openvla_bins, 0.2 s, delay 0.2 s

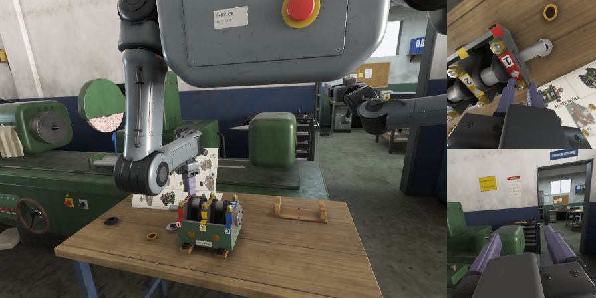R 431 -235 870, 11 -46 88, 98 -10 -18, 80. L -131 158 906, 5 96 27, -58 -19 79, 25. Base. Camera 1370, -5 -96 -28

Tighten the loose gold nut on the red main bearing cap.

128 128 128 128 128 128 217 128 129 128 125 68 111 68 128 128 128
